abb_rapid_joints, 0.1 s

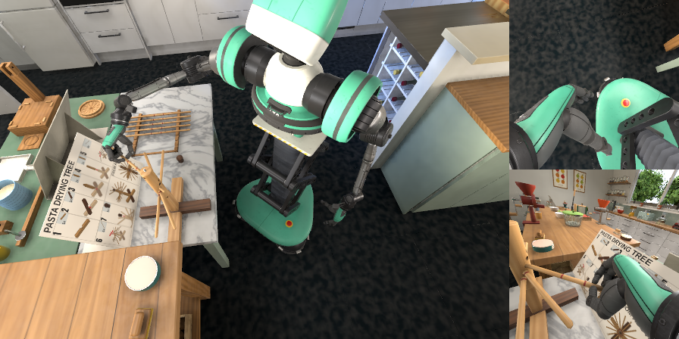R joints -1 60 11 94 95 -49 -7, 511 -402 992, 21 51 -84, 97 0 24, 0, tips 18 34 106, 19 54 109, 7 44 69, -10 41 61, -21 40 55. L joints -44 12 9 70 73 -25 2, -1 282 520, -5 -69 -72, -48 -62 62, 96, tips 15 12 123, 21 -106 124, 4 -106 125, -13 -107 122, -28 -104 102. Torso joints 317. Base. Camera 579 313 1718, -40 -35 -85, -63 78 -3
T_ROB_R: MoveAbsJ [-0.8,59.8,11.0,94.0,95.3,-48.7,-6.7], vmax, fine, tool0;
T_ROB_R: g_MoveTo 0.0;
T_ROB_R: Set_thumb [18.0,34.2,106.5];
T_ROB_R: Set_index [18.7,54.1,108.6];
T_ROB_R: Set_middle [6.7,43.7,68.6];
T_ROB_R: Set_ring [-9.9,40.9,60.6];
T_ROB_R: Set_little [-21.4,40.2,54.7];
T_ROB_L: MoveAbsJ [-43.8,11.8,8.7,70.3,73.0,-24.7,2.3], vmax, fine, tool0;
T_ROB_L: g_MoveTo 96.0;
T_ROB_L: Set_thumb [15.1,12.0,123.1];
T_ROB_L: Set_index [21.1,-105.7,124.2];
T_ROB_L: Set_middle [4.0,-106.2,125.3];
T_ROB_L: Set_ring [-12.5,-106.9,121.6];
T_ROB_L: Set_little [-28.1,-104.4,102.2];
Set_torso [317.1];
Set_base [0.0,0.0,0.0];

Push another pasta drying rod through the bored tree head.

T_ROB_R: MoveAbsJ [-2.4,60.6,8.9,100.1,90.3,-44.8,0.7], vmax, fine, tool0;
T_ROB_R: Set_thumb [18.5,36.9,104.9];
T_ROB_R: Set_index [19.7,50.4,106.4];
T_ROB_R: Set_middle [6.7,43.7,68.8];
T_ROB_R: Set_ring [-10.1,40.8,60.8];
T_ROB_R: Set_little [-20.8,39.8,54.9];
T_ROB_L: Set_thumb [15.0,12.0,123.1];
T_ROB_L: Set_index [21.1,-105.6,124.2];
Set_base [0.0,-0.1,0.0];
